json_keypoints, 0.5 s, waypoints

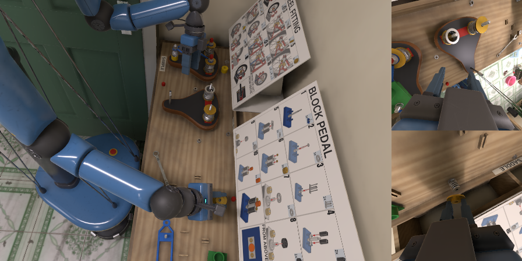R 581 -303 94, 70 27 -66, -6 94 32, 22. L 465 156 155, 0 -38 -92, -50 -80 33, 55. Base. Camera 432 -544 865, 7 52 -85, 99 3 11
{"right": {"points": [496.9, -335.1, 173.6, 581.8, -322.9, 87.1, 579.5, -283.0, 100.8]}, "left": {"points": [465.3, 201.6, 266.3, 446.8, 125.8, 167.8, 483.9, 185.8, 143.1]}, "base": [0.0, 0.0, 0.000]}

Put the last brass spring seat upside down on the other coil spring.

{"right": {"points": [456.4, -250.2, 168.2, 540.6, -175.0, 124.1, 535.6, -159.5, 154.2]}, "left": {"points": [476.5, 208.8, 261.9, 439.5, 105.1, 200.8, 507.9, 124.5, 173.8]}, "base": [-0.1, 0.0, 0.000]}
